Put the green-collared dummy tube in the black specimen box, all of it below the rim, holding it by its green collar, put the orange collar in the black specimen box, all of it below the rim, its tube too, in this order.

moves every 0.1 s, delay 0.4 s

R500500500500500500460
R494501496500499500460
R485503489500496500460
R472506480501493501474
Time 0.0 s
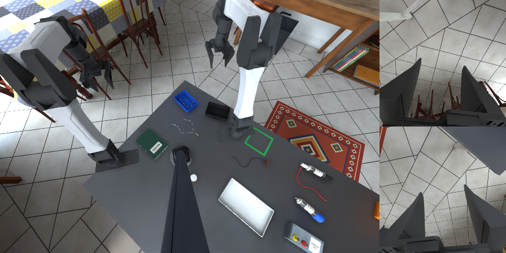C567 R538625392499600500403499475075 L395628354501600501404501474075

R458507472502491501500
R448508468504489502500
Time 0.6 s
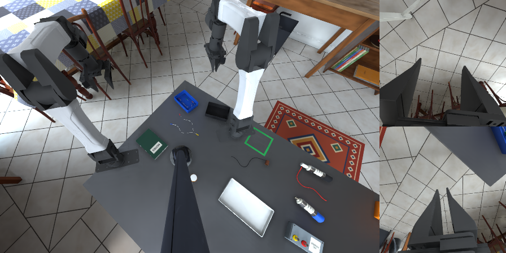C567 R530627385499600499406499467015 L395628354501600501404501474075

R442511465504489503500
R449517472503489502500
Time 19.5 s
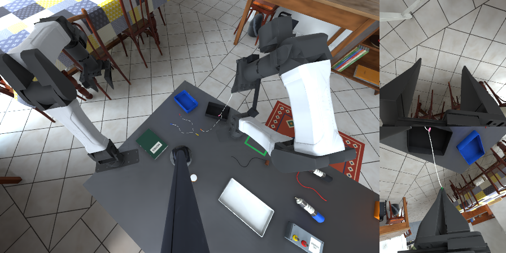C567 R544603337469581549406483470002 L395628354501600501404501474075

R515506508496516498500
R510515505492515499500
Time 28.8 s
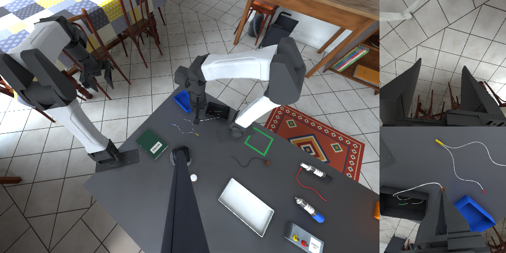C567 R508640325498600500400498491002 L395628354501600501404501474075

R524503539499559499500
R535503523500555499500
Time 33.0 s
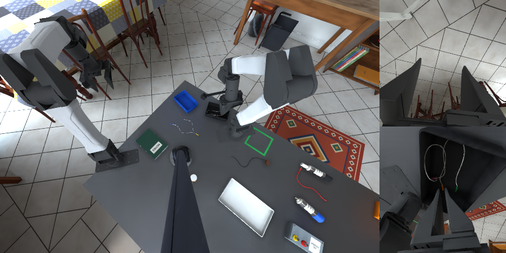C567 R544651334518595473480530593012 L395628354501600501404501474075

R496460525513495512500
R495471522511495511500
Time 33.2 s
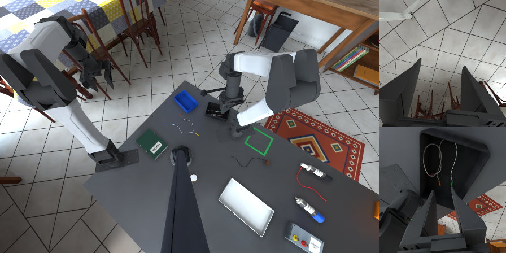C567 R543646338516597479480524595030 L395628354501600501404501474075

R495482514
hold
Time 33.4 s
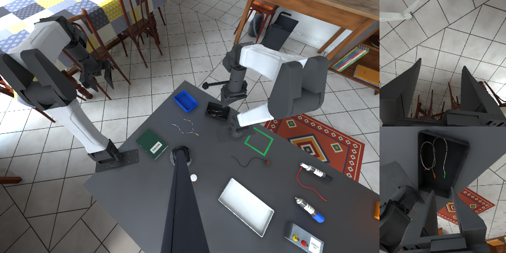C567 R543639341512598486480516597030 L395628354501600501404501474075

hold
hold
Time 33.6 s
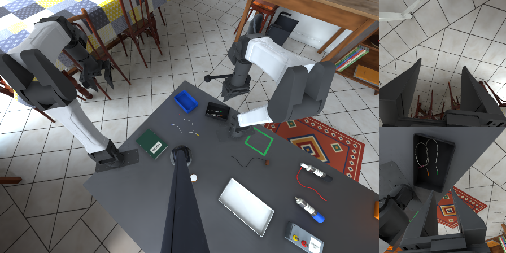C567 R543632346507600494479507597030 L395628354501600501404501474075

hold
hold
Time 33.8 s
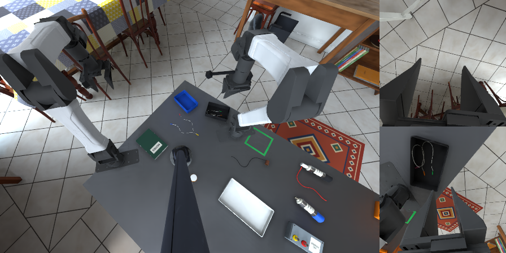C567 R542629349502600499477501597030 L395628354501600501404501474075

hold
hold
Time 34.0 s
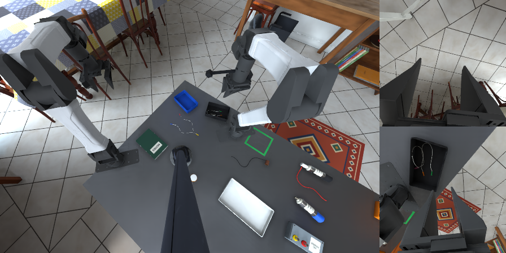C567 R542628349501600500475500597030 L395628354501600501404501474075

hold
hold
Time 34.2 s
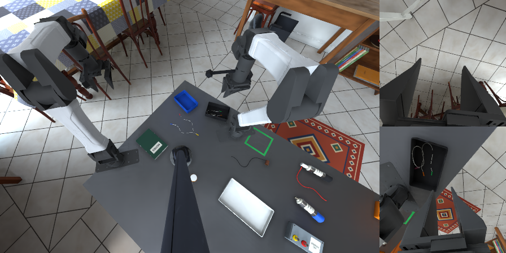C567 R542628349501600500475500597030 L395628354501600501404501474075

hold
hold
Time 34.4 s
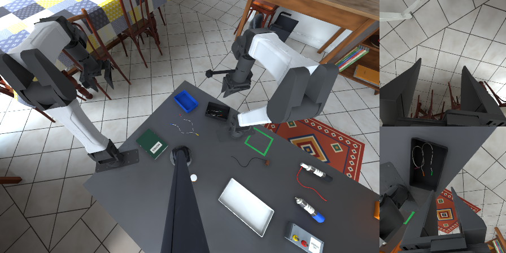C567 R542628349501600500475500597030 L395628354501600501404501474075

hold
hold
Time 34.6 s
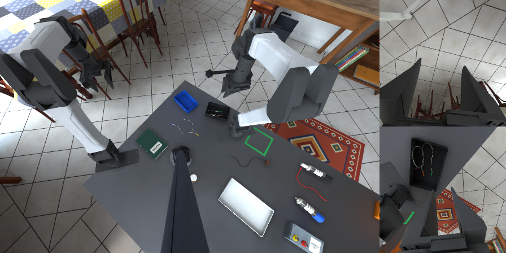C567 R542628349501600500475500597030 L395628354501600501404501474075

hold
hold
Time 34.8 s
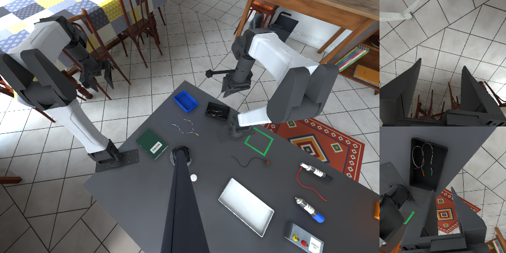C567 R542628349501600500475500597030 L395628354501600501404501474075

hold
hold
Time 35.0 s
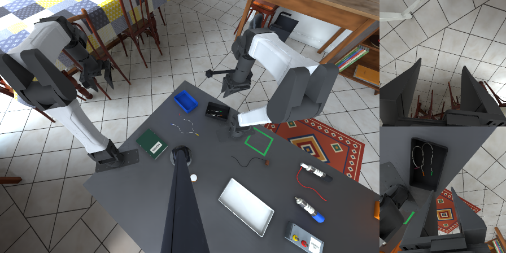C567 R542628349501600500475500597030 L395628354501600501404501474075

done
